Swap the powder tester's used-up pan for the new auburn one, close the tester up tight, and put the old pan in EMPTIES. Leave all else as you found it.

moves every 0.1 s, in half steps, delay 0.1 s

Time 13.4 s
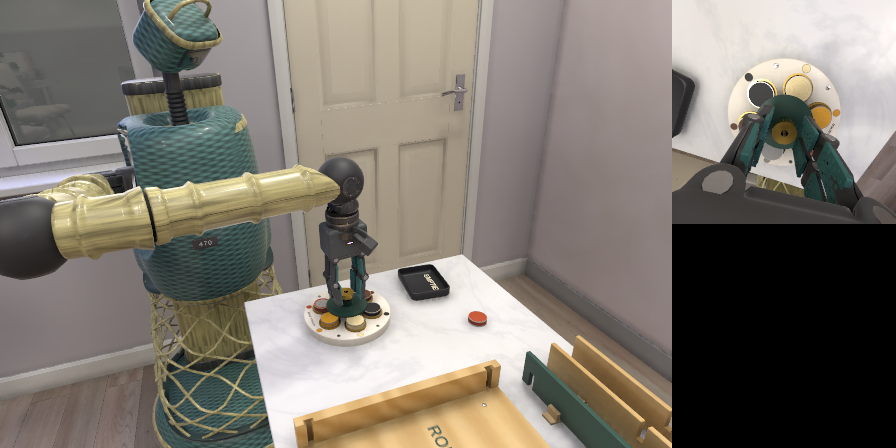C525 R497626438500600500404500471037e388562387

R500498500500602500500e497470508
R500498500500582500481
R500500500500542500500
R501500502500512500500
hold
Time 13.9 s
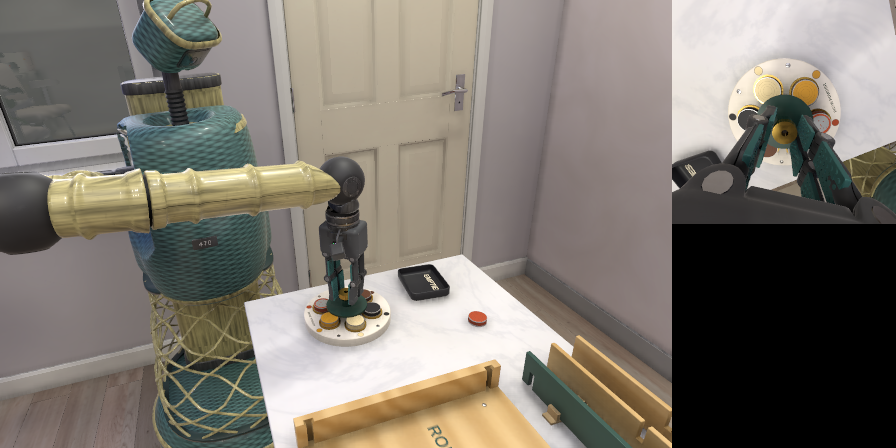C525 R497625438500600500411500546026e388554389

R502500499499480498500
R502500499499440498500
R502500499500408500500e499534489
R502500499500398500500
R502500499500394500500
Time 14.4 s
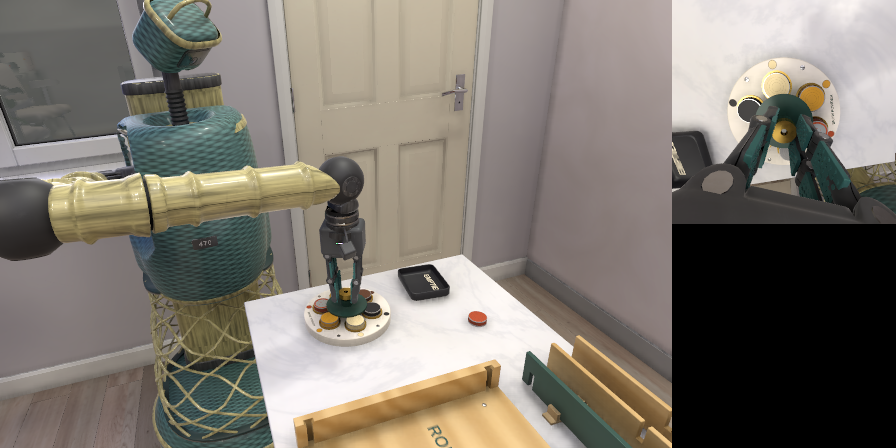C525 R497625438500600500400500510025e388558388

R502500499500396500500e502536490
R502500499500396500500
R502500499501394502500
R502500499501396502500e504532494
R502500499500396500500
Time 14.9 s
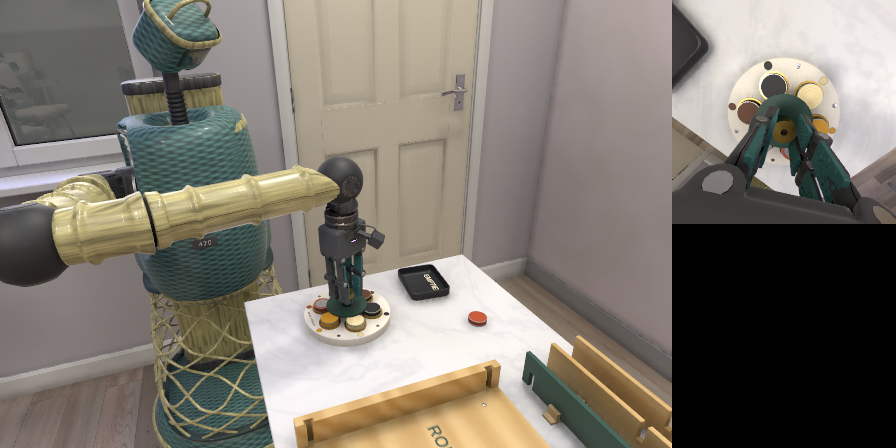C525 R497625438500600500436500423025e388566386

R502500499500396500500
R502500499500394500500e505526497
R502500499500394500500
R502500499500396500500e505526497
R502500499500396500500
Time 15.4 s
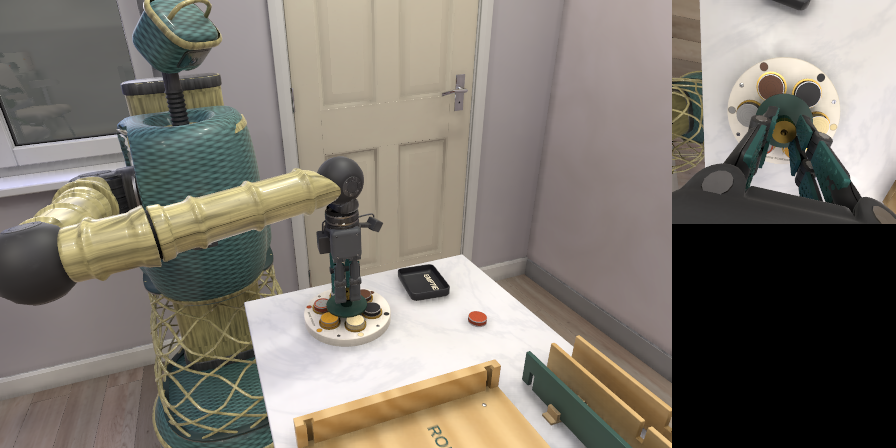C525 R497625438500600500528500404025e389573385

R502500499501396502500e505526497
R502500499501394502500
R502500499500394500500
R502500499500396500500e504522498
R502500499500396500500
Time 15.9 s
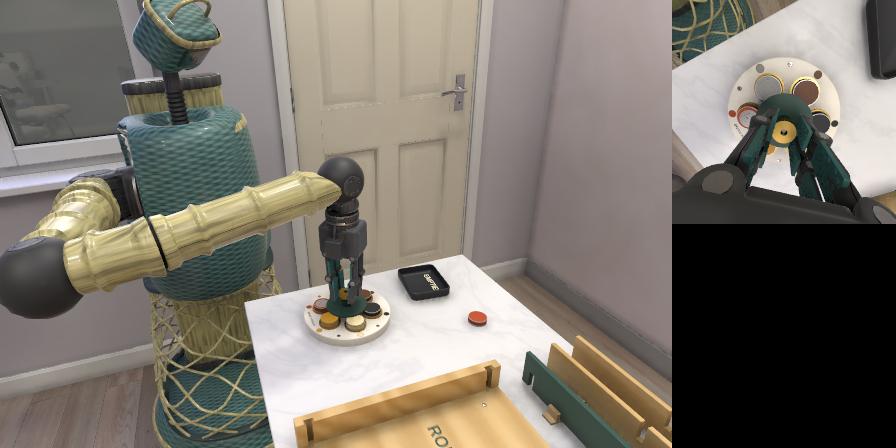C525 R497625438500600500595500468025e390578384

R502500499500396500500
R502500499501396502500e504518500
R502500499501396502500
R502500499500396500500
R502500499500396500500e504516500
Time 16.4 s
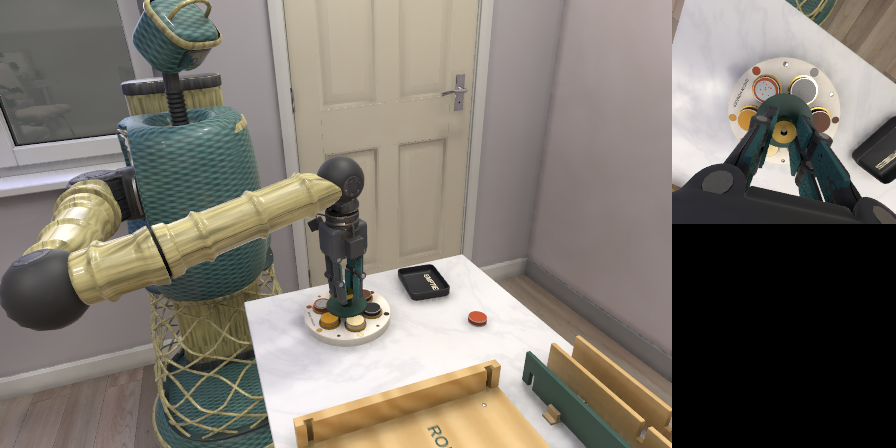C525 R497625438499600500580500560025e391583384

R502500499500396500500
R502500499500396500500
R502500499500398500500e502516499
R502500499500432500500
R502500499500472500511
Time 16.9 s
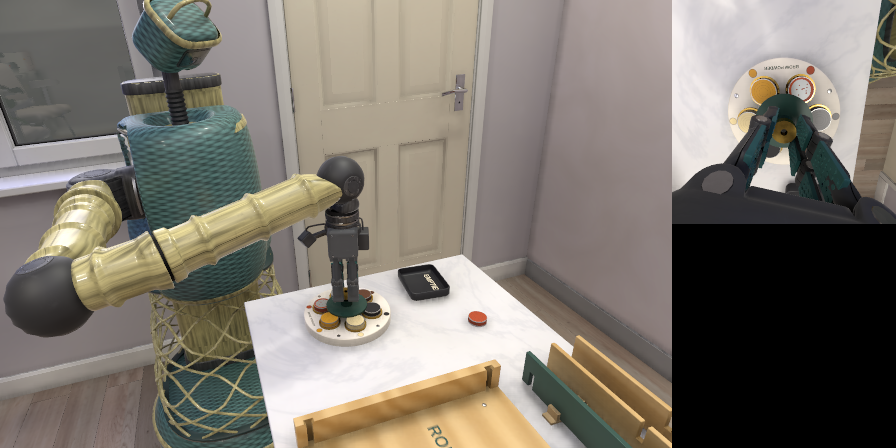C525 R497625438500600500496500600025e391586384

hold
hold
hold
hold
hold
R499500503499544498500
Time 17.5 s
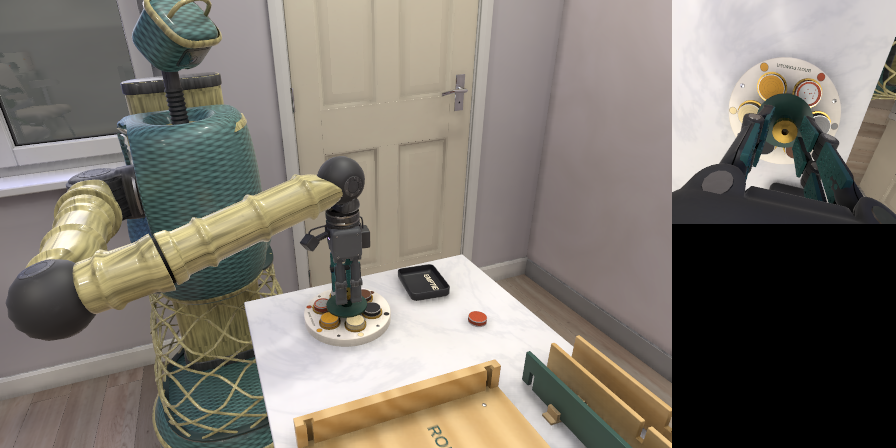C525 R497625438500600500483500599037e391587384

R499500503499586498500e501490502
R500498500500600500500
R500498500500602500500e501486502
R500498500500602500500
R500500500500602500500e497492499
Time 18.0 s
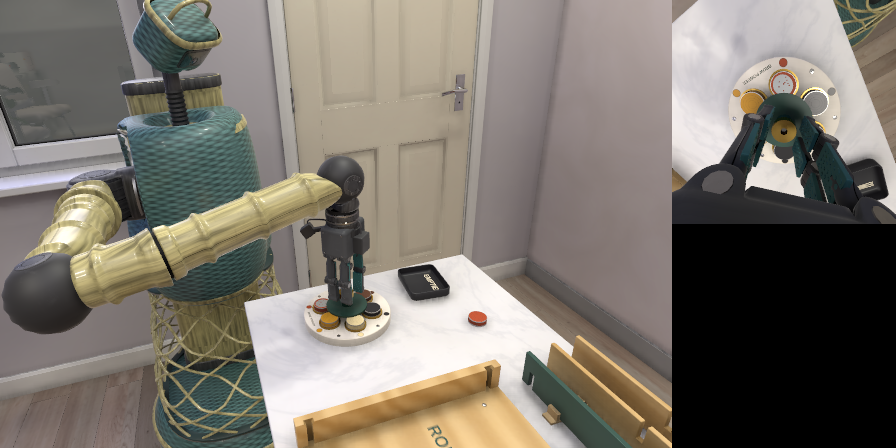C525 R497625438500600499559501581037e391584384

R500500500500604500500
R500500500500604500500
R500500500500602500500e496486500
R500498500500602500500
R498500501500602500500
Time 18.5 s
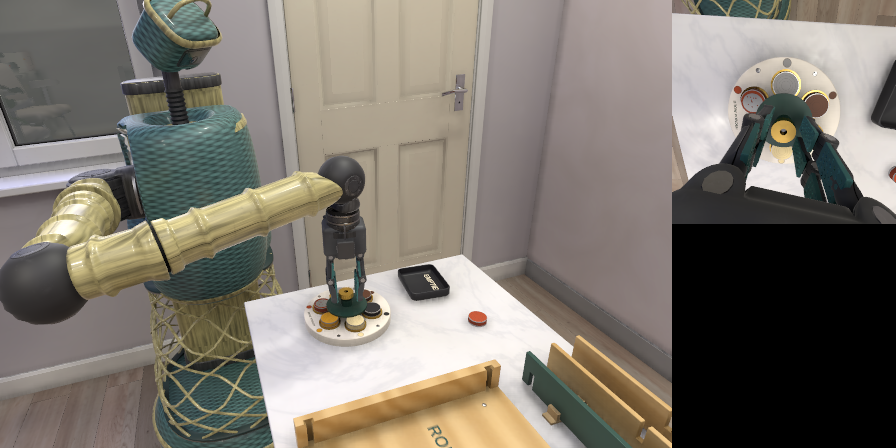C525 R497625438499600500600501496036e390580384

R498500501499602498500e494482501
R500500500499602498500
R500500500500602500500e499484503
R500498500500602500500
R500500500500602500500e496482502
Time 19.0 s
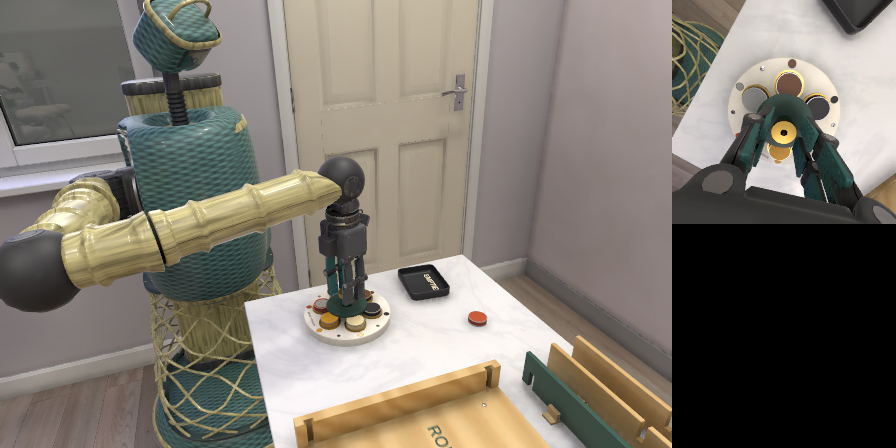C525 R497625438499600500554501416037e390575385

R500498500500602500500
R501500502499604498500e496482502
R500500500499604498500
R498500501500602500500
R500498500500602500500
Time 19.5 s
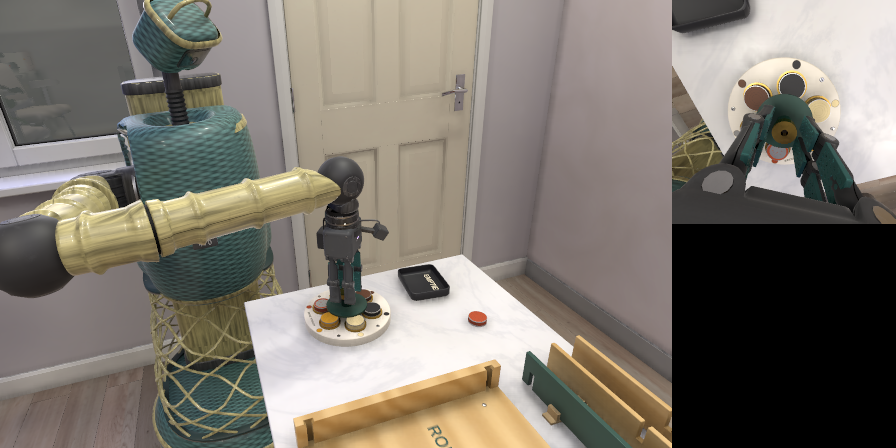C525 R497625438500600500460500408037e389569385

R500498500500602500500e495476504
R500498500499602498500
R500500500500602500500
R500498500500602500500e496472506
R500500500500604500500
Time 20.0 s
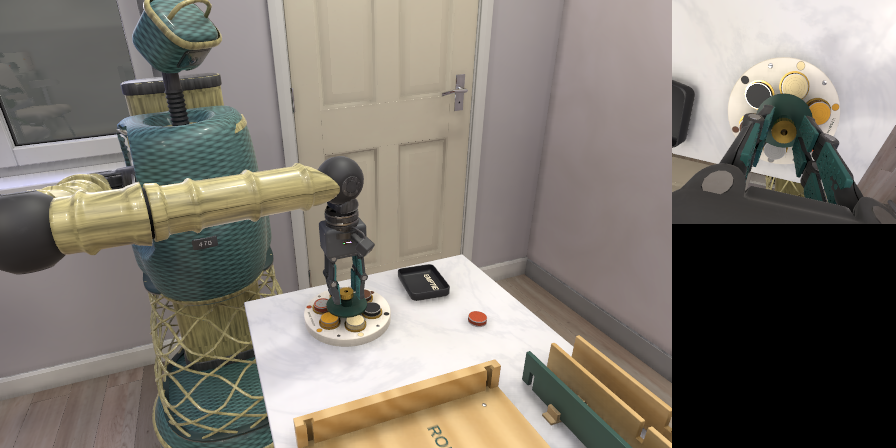C525 R497625438500600500402500481036e388561387

R500500500499602498500
R501500502499582498481e497472508
R501498502500542500500
R499500498
hold
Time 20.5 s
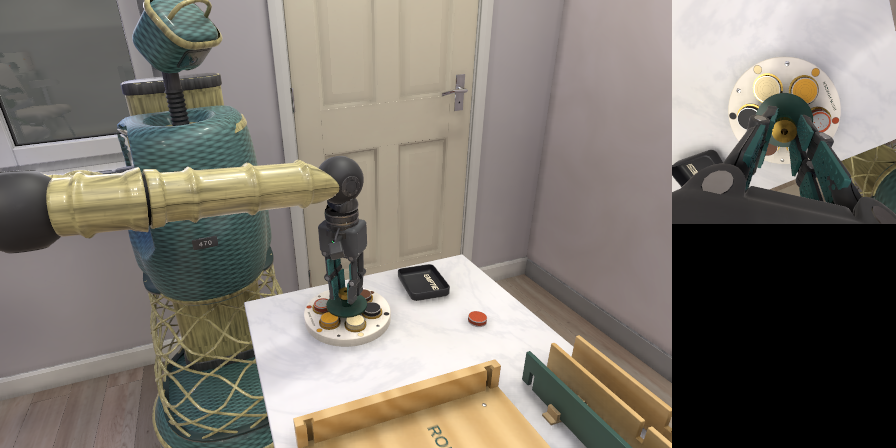C525 R497625438500600500411500546027e387554389

R497500499500480500500
R497500499500440500500
R497500499500408500500e502534490
R500500500500398500500
R500500500500396500500e502536490
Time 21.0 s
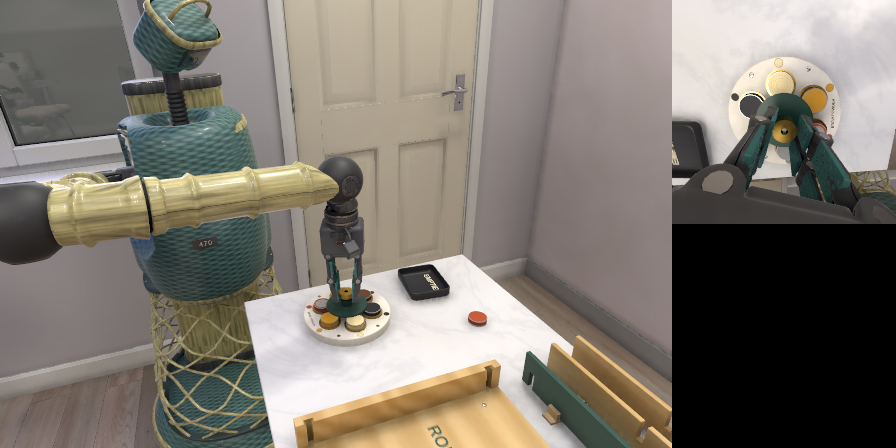C525 R497625438501600500400501500027e387558388

R500500500500396500500
R500500500500396500500e503534492
R500500500500398500500
R500500500501398502500e504532494
R503500501500398500500
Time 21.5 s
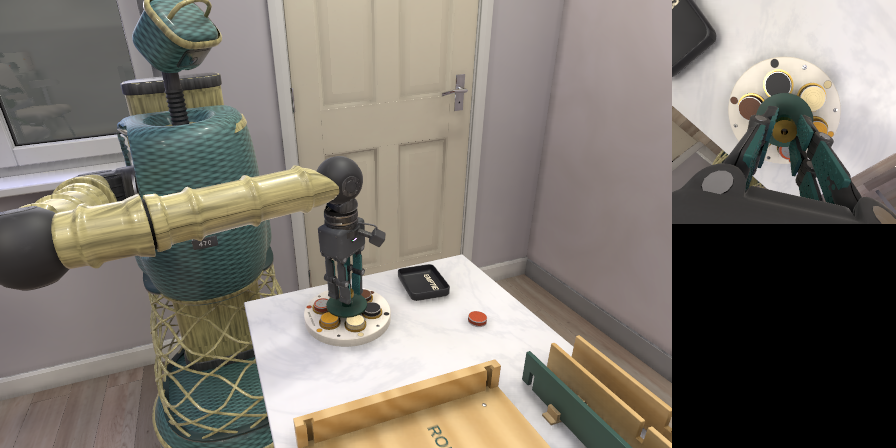C525 R496625438500600501444501417027e388566386

R503500501500396500500
R503500501500396500500e505524497
R503500501500398500500
R502500504500398500500e505524497
R502500504500398500500
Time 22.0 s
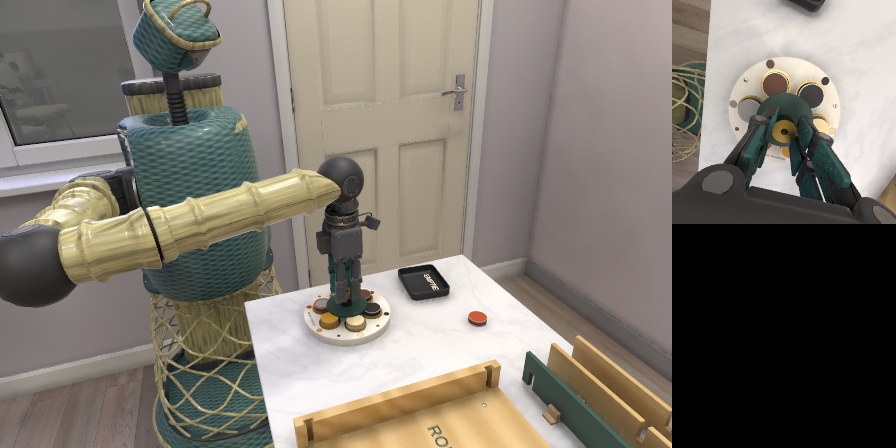C525 R496625438499600500537501407027e389573385

R502500504500396500500e506520499
R502500504500396500500
R502500504503398501500e506522499
R502500504503398501500
R500500504500396500500e504524498
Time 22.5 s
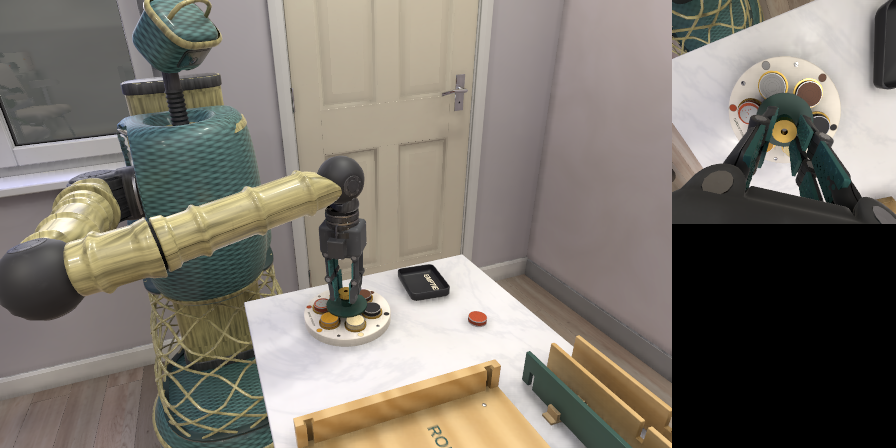C525 R497625438499600500598501478027e390578384

R500500504500396500500
R500500504501398502500
R500500504501398502500e504516500
R500500504501396502500
R498500505501396502500
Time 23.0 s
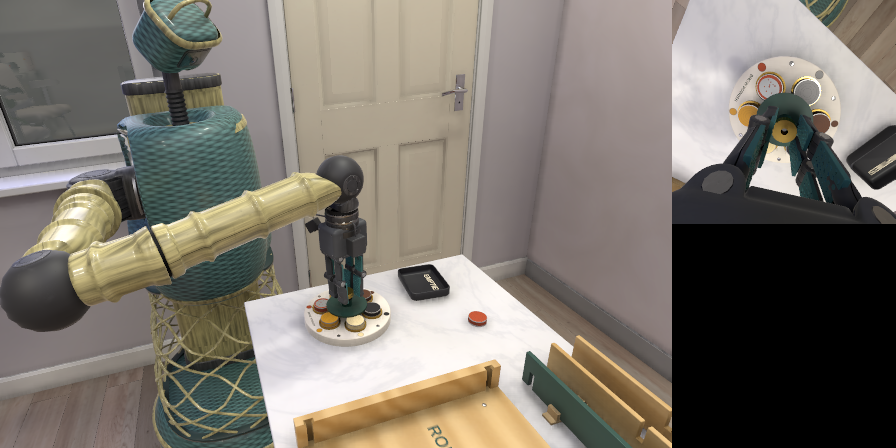C525 R497625438500600499573500568027e391583384

R497500503501396502500e502516499
R497500503499398503500
R497500503499400503500e504516500
R497500503499432503500
R497500503499472503510
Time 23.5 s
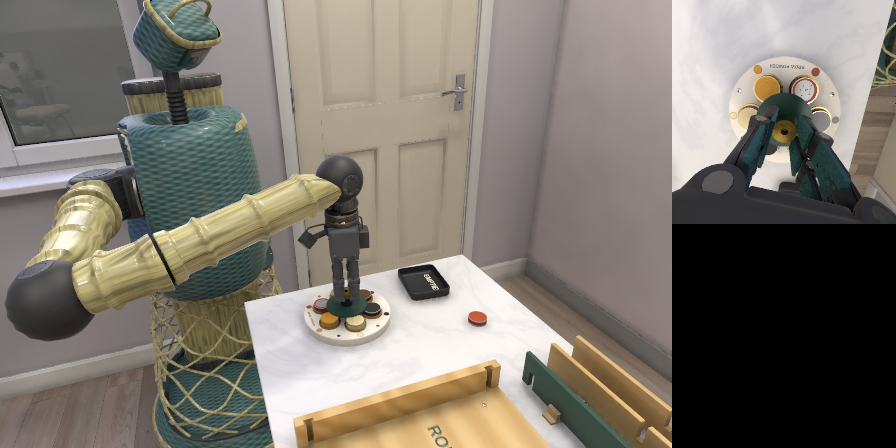C525 R497625438501600500489500599027e391587384

hold
hold
hold
hold
hold
R503500501500544500500
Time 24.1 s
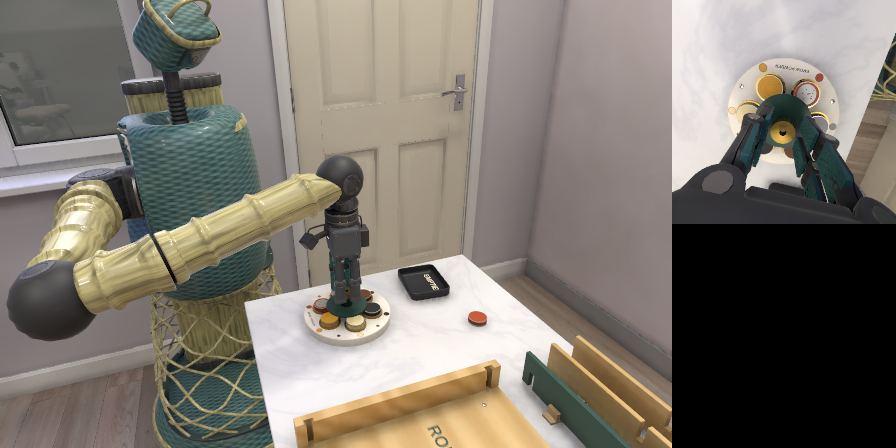C525 R497625438500600499483501599037e391587384

R503500501499586498500
R500498500499600498500e498490501
R497498499501602497500
R499500498501604497500
R500498500500602500500e497488499
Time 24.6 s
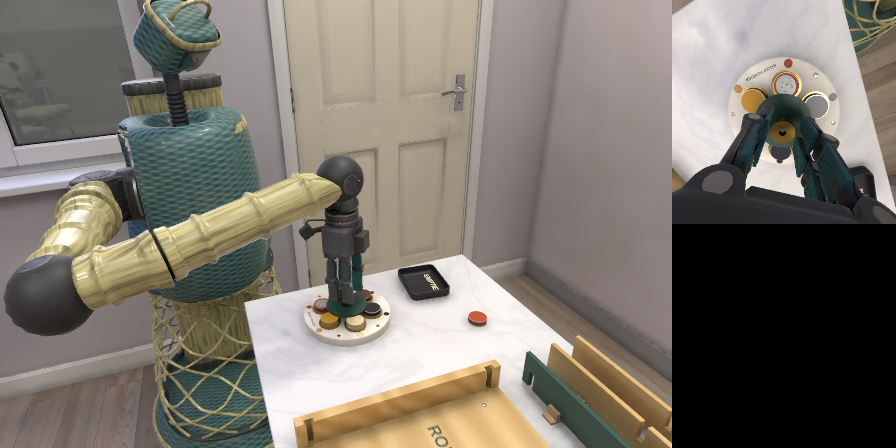C525 R497625438500600499551501586037e391585384

R500500500500602500500
R502500499499602498500
R500500500499604498500e498488501
R500498500499604498500
R500500500500602500500
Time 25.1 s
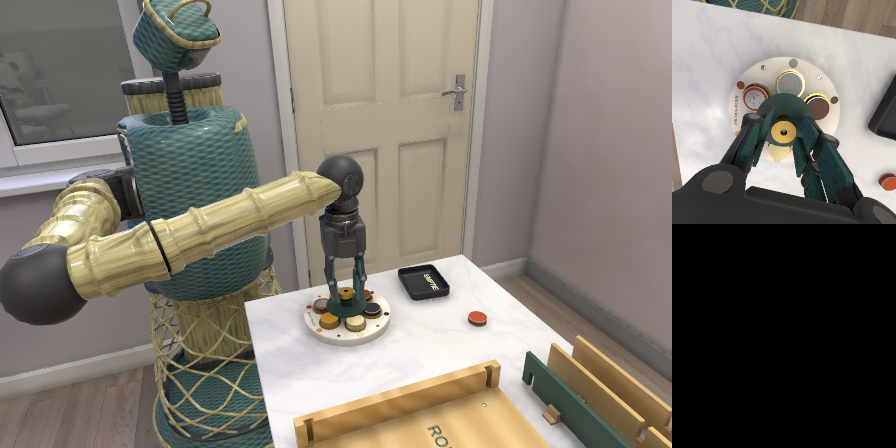C525 R497625438500600499600500506037e390580384

R500498500502602499500e499482503
R500500500499602498500
R499500498499602498500e498488501
R501498502499602498500
R501500502499602498500
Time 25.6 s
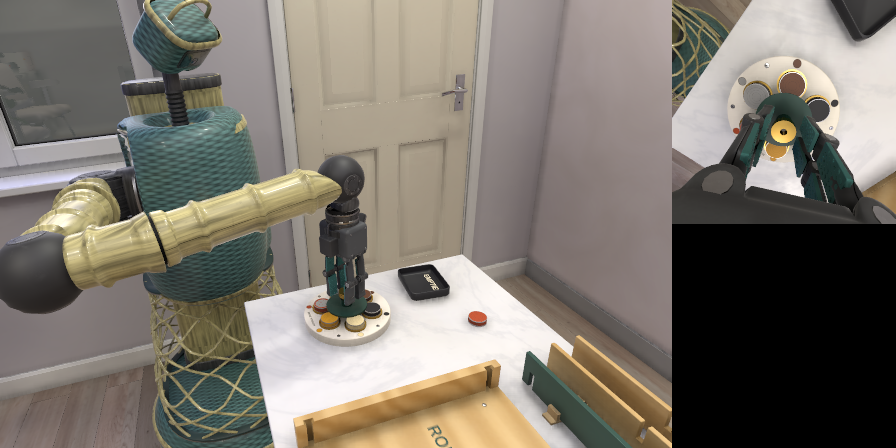C525 R497625438499600499561499421037e390576385

R500500500499602498500e497478503
R499498498501602497500
R500500500501604497500e497480503
R500498500500604500500
R500500500500602500500e497478503
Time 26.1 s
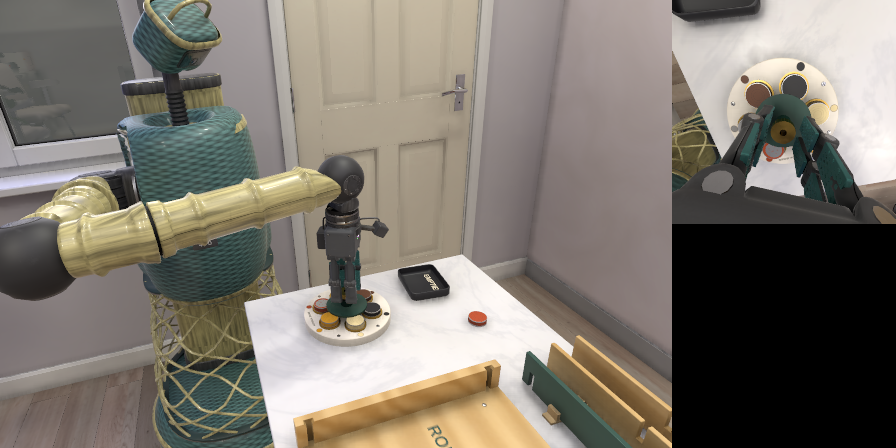C525 R497625438500600499469499405037e389570385

R500500500499602498500
R500500500499602498500e495474504
R500498500499602498500
R500500500500602500500e499472507
R500500500500602500500
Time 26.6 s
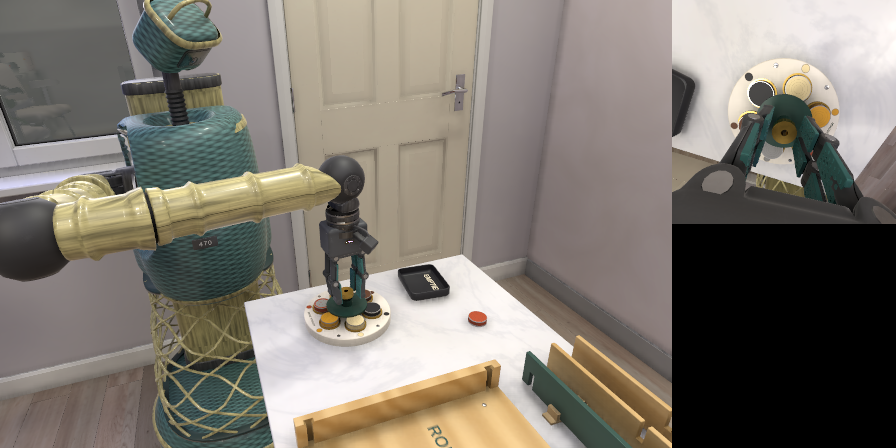C525 R497625438500600499404499472037e388562387

R501500502499602498500e496474506
R500498500499582498481
R500500500500542500500
R500498500500512500500
R502498499
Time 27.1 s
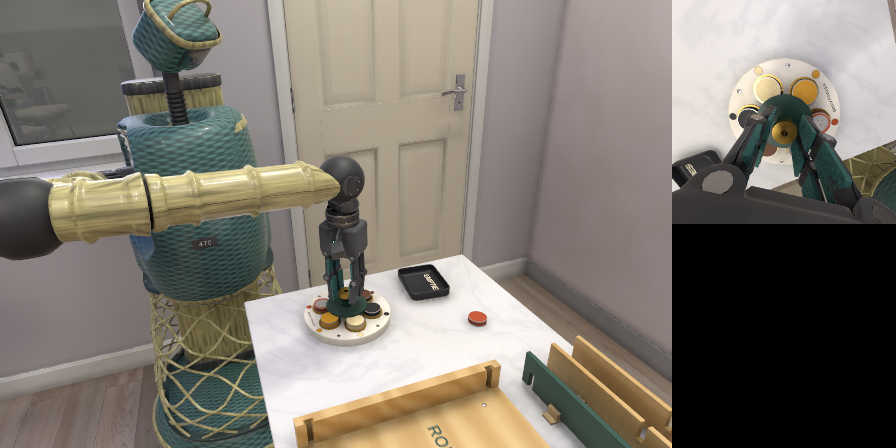C525 R497625438499600500411500546027e388556389

hold
hold
R502498499500480500500
R502498499500440500500
R502498499500408500500e503530492
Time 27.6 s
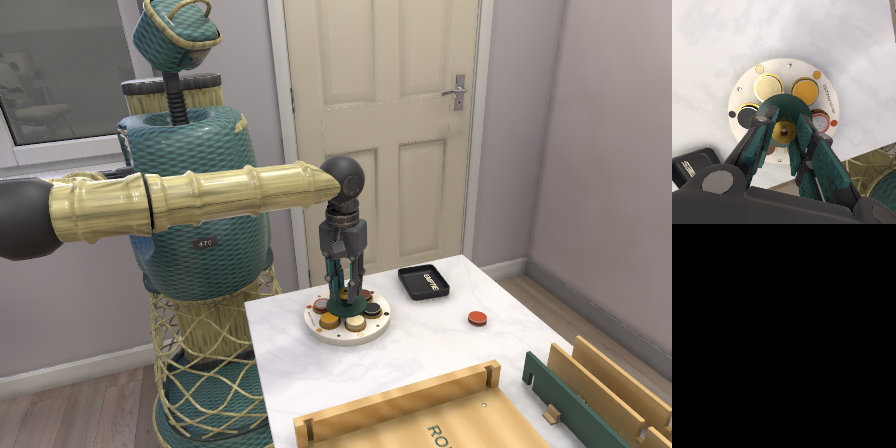C525 R497625438499600500407500536026e388556388

R502498499501398502500
R502498499501396502500e503532492
R502498499501394502500
R502498499500394500500e504532494
R502498499500396500500
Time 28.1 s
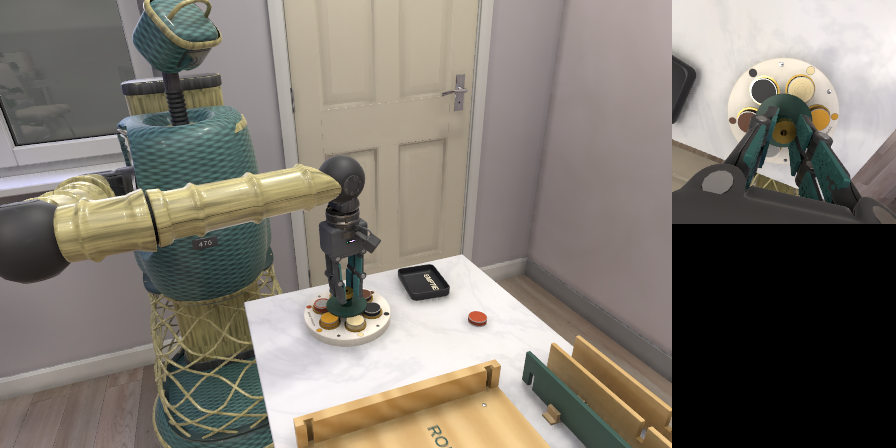C525 R497625438499600499417499445026e389564387

R502498499501396502500
R502498499501396502500e505528496
R502498499500396500500
R502498499500394500500
R502498499501394502500e503524497
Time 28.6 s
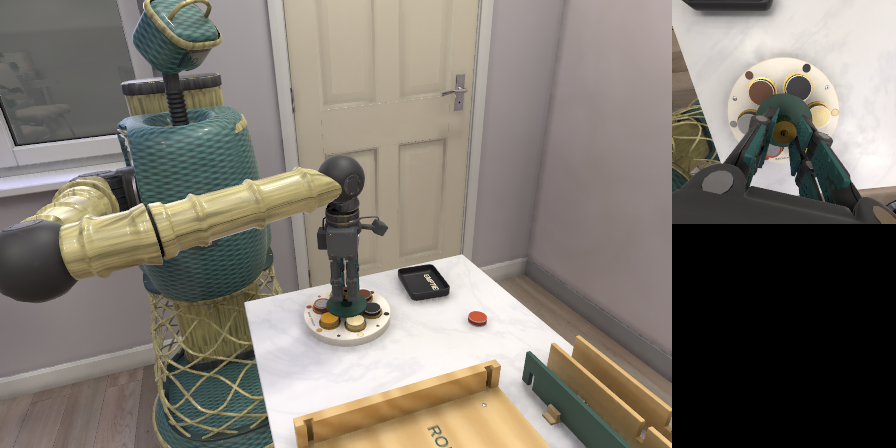C525 R497625438499600499498499400026e389571385

R502498499501396502500
R502498499500396500500
R502498499500394500500e501520497
R502498499501394502500
R502498499501396502500e504520498
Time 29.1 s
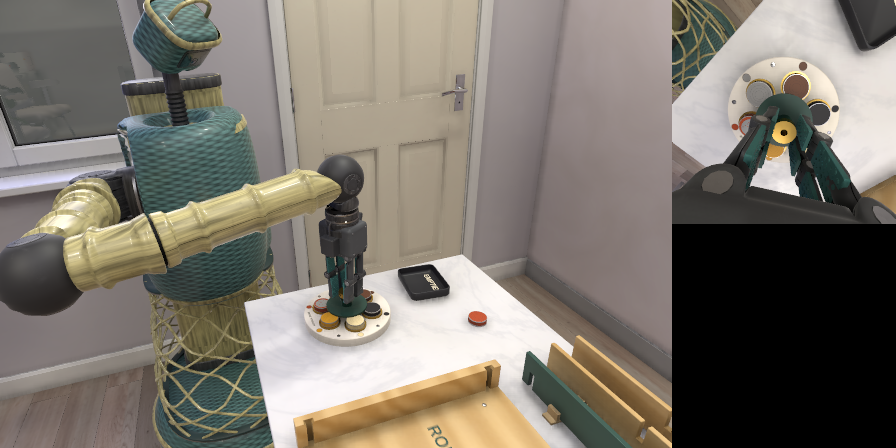C525 R497625438500600499582499443026e390577384

R502498499501396502500
R502498499501396502500e504522498
R502498499501396502500
R502498499501396502500
R502498499500396500500e502516499
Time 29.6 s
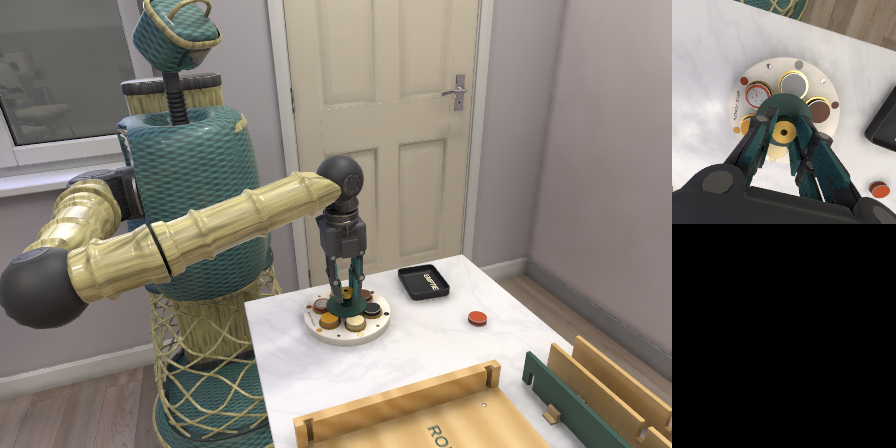C525 R497625438500600499594500535026e390582384

R502498499500394500500
R502498499498394501500e502514499
R502498499498396501500
R502498499501396502500e504516500
R502498499499398503500
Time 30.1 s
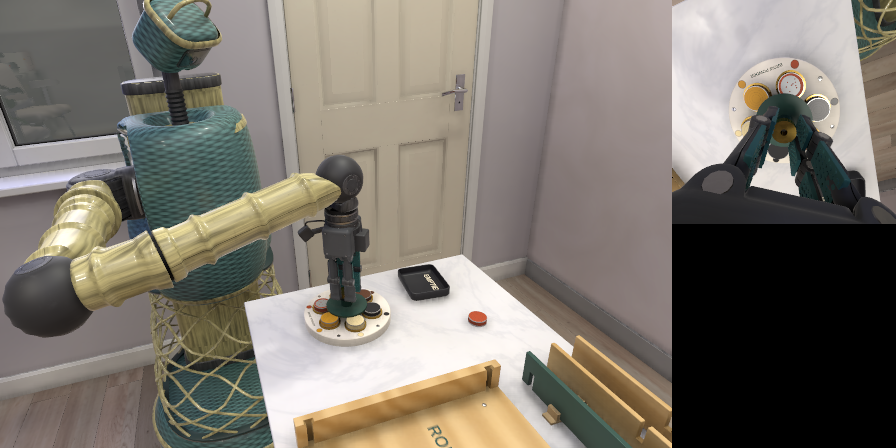C525 R497625438500600500524500597025e391585384

R502498499498430501500
R502498499500472500511
hold
hold
hold
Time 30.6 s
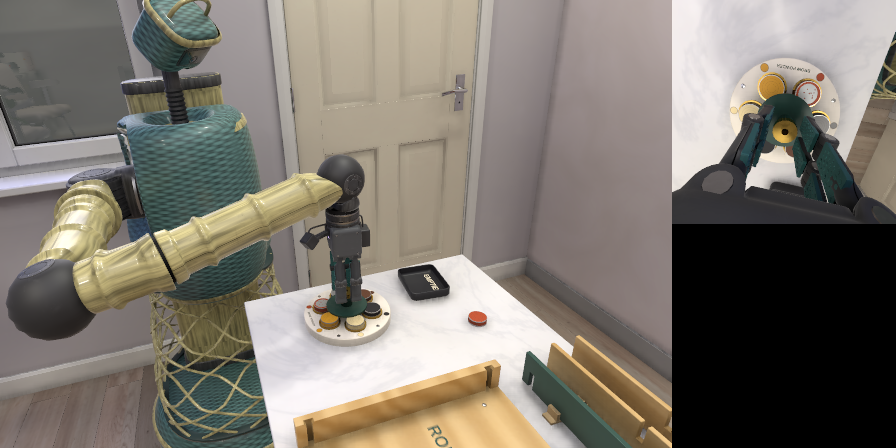C525 R497624438500600500484500599037e392587384

hold
hold
R499500503499542498500
R499500503499586498500e501494502
R500500500500602500500
R502500499500602500500
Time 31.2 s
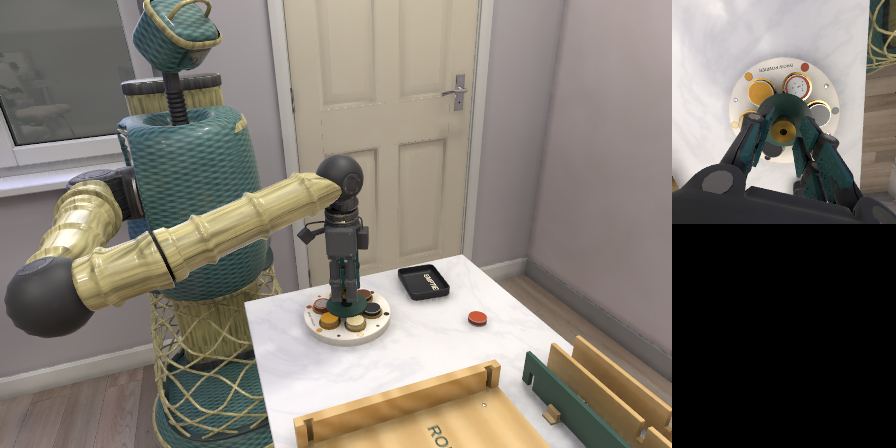C525 R497625438500600499524501597037e391586384

R500498500500602500500e497488499
R498500501500602500500
R500502500500602500500e498486501
R500500500499602498500e498490501
R500498500499602498500
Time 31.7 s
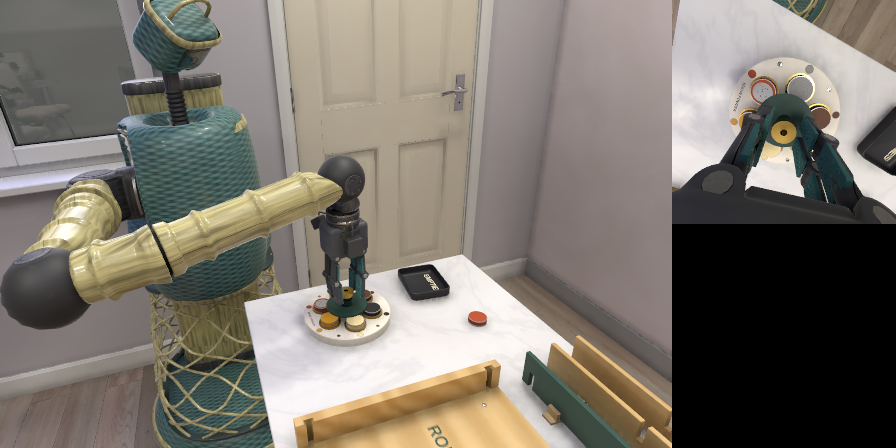C525 R497625438499600500594501535037e391582384

R500498500500604500500
R500500500500604500500e498486501
R500500500500602500500
R498500501499602498500
R498498501499602498500e496482502
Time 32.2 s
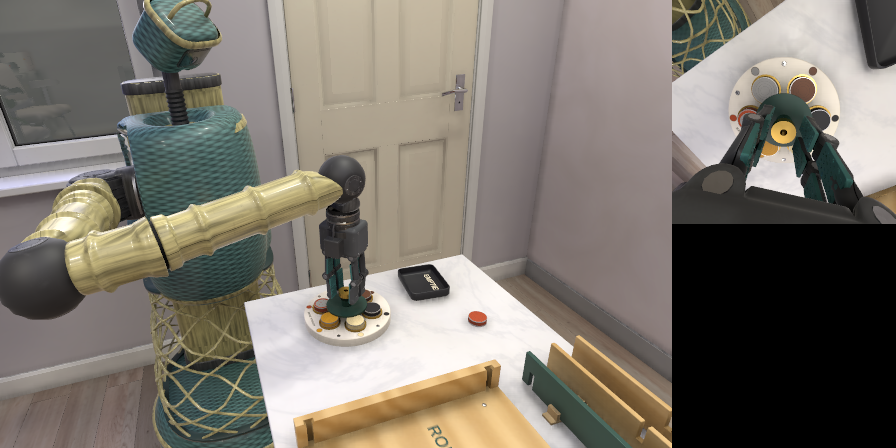C525 R497625438499600500581501442037e390578384

R501498502500602500500
R500502500500602500500
R500500500499602498500e494482501
R500498500499602498500
R500500500500604500500
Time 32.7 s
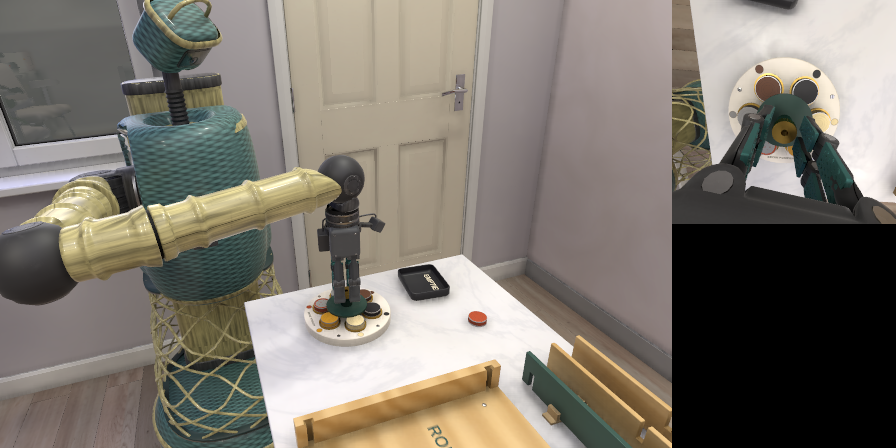C525 R497625438500600500498500400037e389572385

R500500500500604500500e495478503
R500498500499602498500
R500500500499602498500
R498500501500602500500e495474504
R499500503500602500500
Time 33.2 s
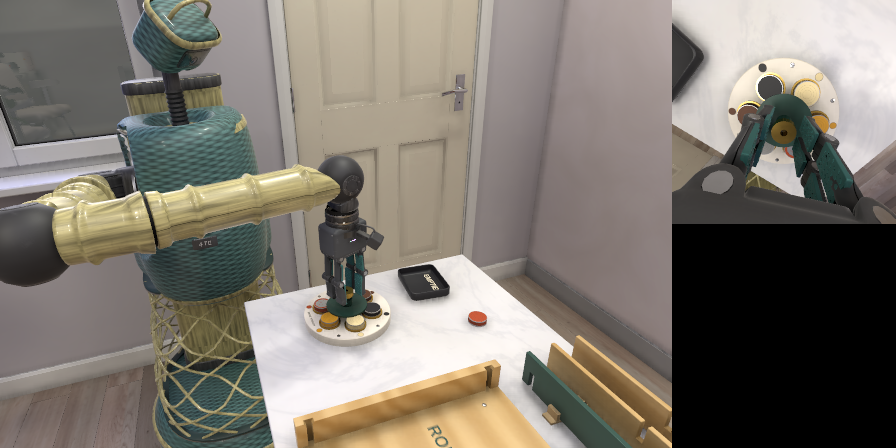C525 R497625438500600500416500445037e388565386

R500500500500604500500
R500498500499602498500e497470508
R500498500499602498500
R499500498500584500481
R500500500500542500500
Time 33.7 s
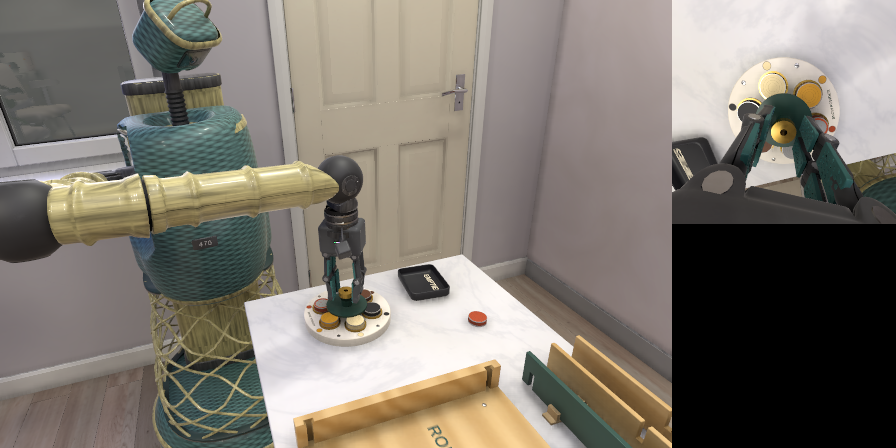C525 R497625438500600500407500536037e387557388

hold
hold
R500500500500480500500e500514496
R500500500500440500500
R500500500501410502504
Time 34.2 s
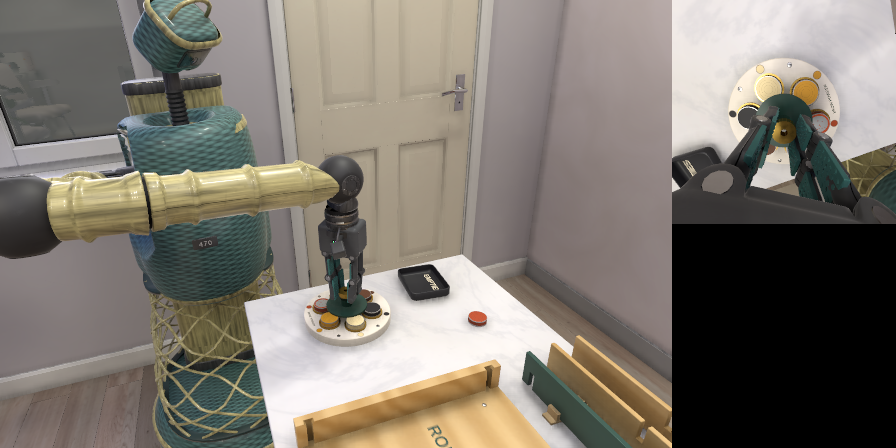C525 R497625438500600500407500536025e387556388

R501500502501398502500e502534490
R499500503501396502500
R499500503501396502500e502538490
R499500503501398502500
R498500501501398502500
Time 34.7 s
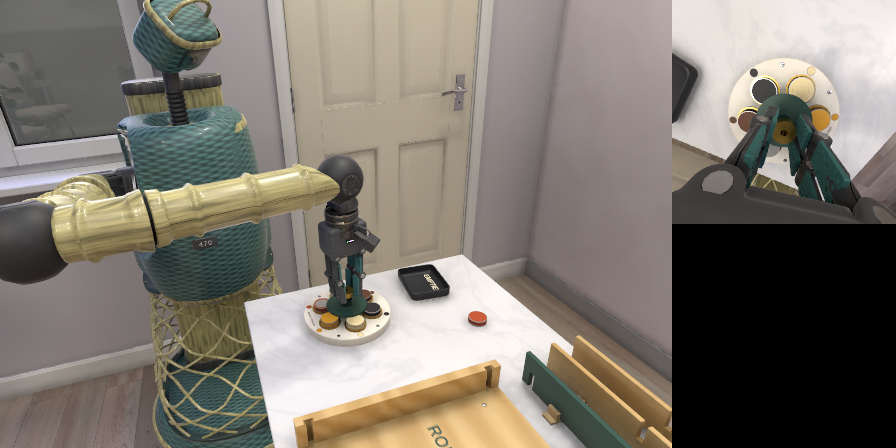C525 R497625438500600500417500444025e388564386

R499500503501398502500e505528496
R499500503501398502500
R499500503501396502500
R499500503501396502500e505528496
R499500503501398502500
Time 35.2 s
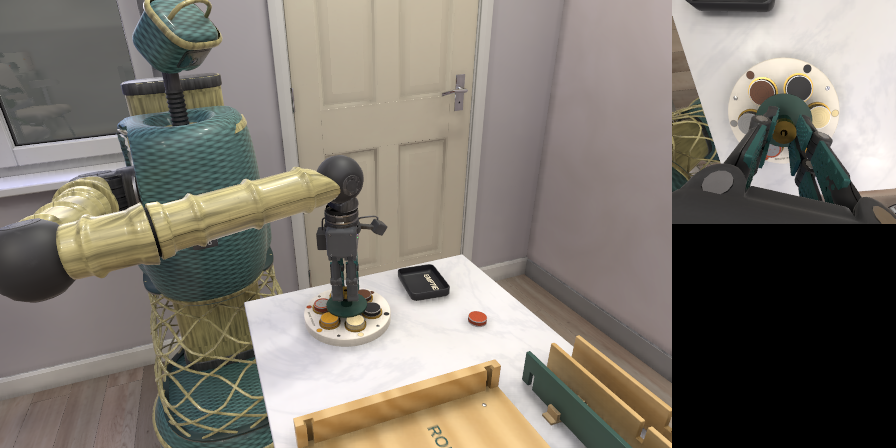C525 R497625438500600500500500400025e389571385

R499500503501398502500
R499500503501398502500e506522499
R499500503501398502500
R499500503501396502500e506522499
R499500503501396502500
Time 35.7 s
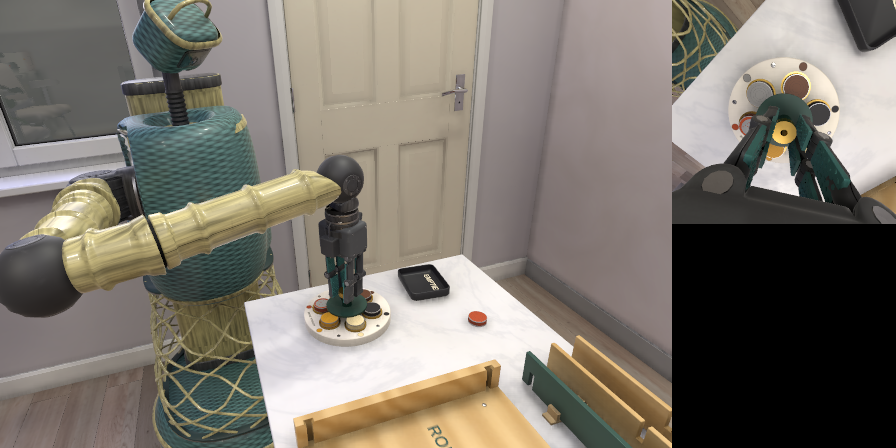C525 R497625438500600500582500443025e390577384

R499500503501398502500e507516501
R499500503501398502500
R499500503501396502500e507516501
R499500503499396503500
R499500503499398503500e510518502
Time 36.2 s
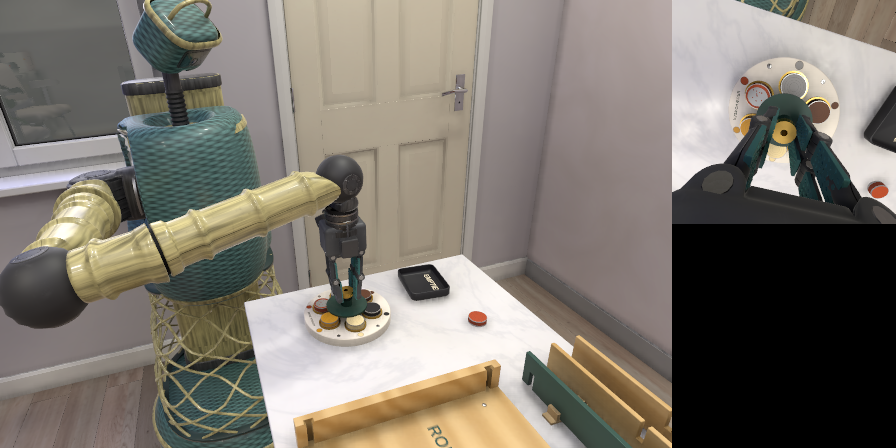C525 R497625438500600500593500536025e390582384

R501500502501398502500
R501498502501398502500
R499498503500396500500e499514498
R499498503500396500500
R499498503501402502500e502516499
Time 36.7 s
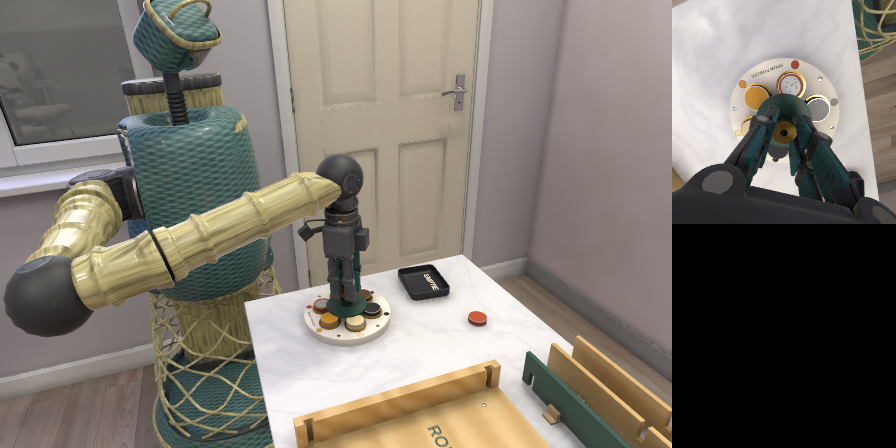C525 R497624438500600499523501597025e391585384

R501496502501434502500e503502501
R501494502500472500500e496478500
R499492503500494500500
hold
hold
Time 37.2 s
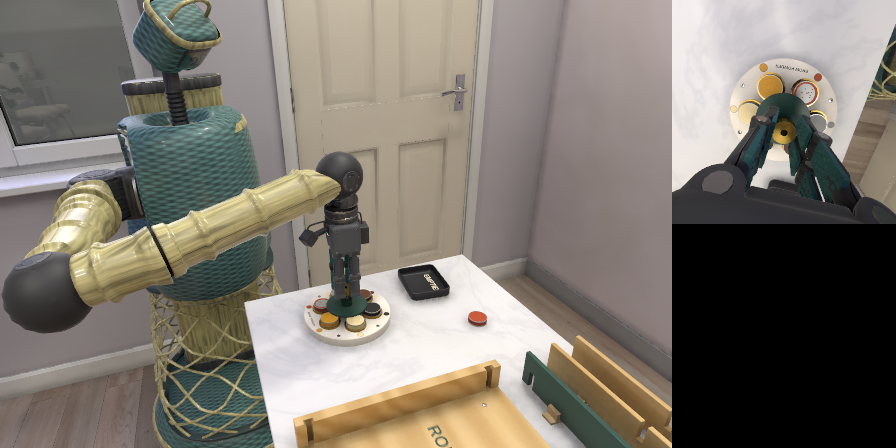C525 R497623438500600500483500599025e391584384

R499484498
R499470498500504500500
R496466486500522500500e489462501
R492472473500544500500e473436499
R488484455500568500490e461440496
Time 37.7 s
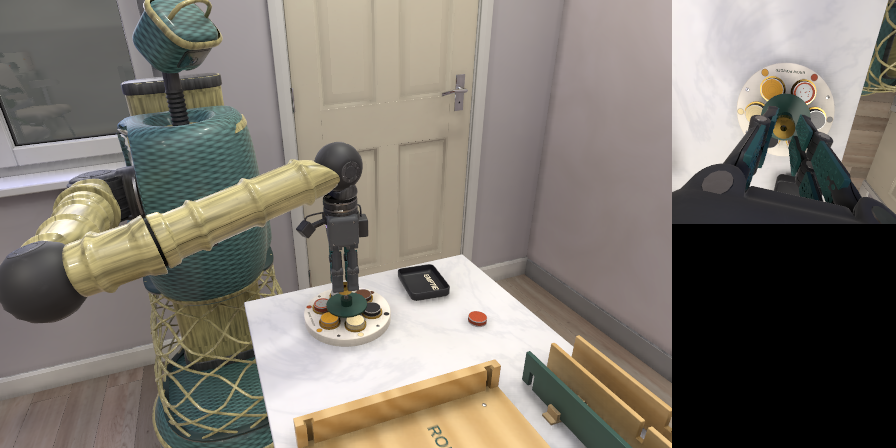C525 R496618436500600500495500600026e390579384

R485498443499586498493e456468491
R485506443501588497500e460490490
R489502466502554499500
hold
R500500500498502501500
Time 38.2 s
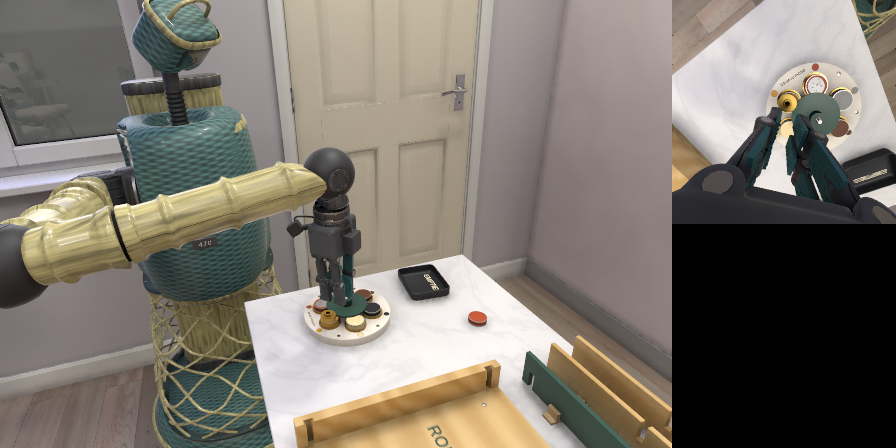C525 R492617425500600500554500584018e380571382

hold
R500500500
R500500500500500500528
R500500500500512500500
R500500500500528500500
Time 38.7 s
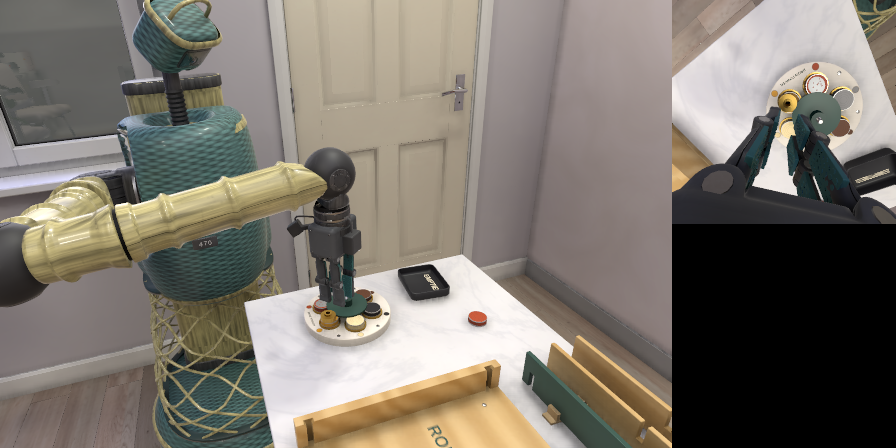C525 R493617424500600500555500583030e380571383

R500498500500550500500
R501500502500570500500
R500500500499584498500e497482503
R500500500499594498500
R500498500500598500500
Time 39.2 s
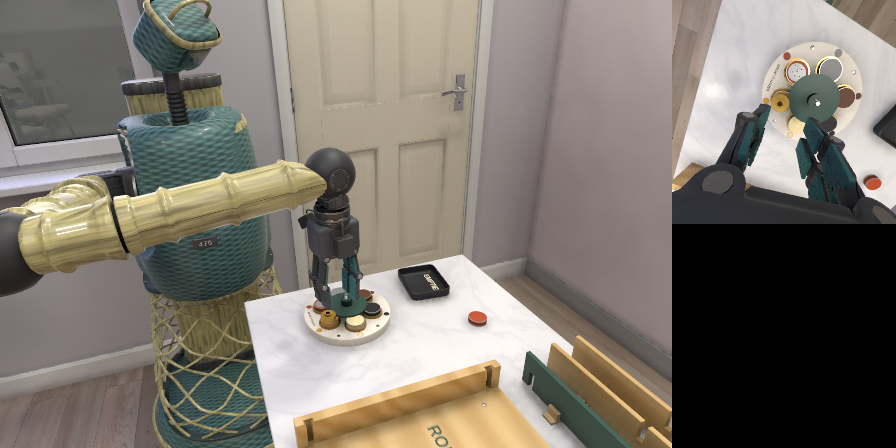C525 R493617424500600499593500537046e380567383

R501500502500598500500
R501500502499598498500e495478504
R498500501501598497500
R500500500502600499500
R500498500500600500500
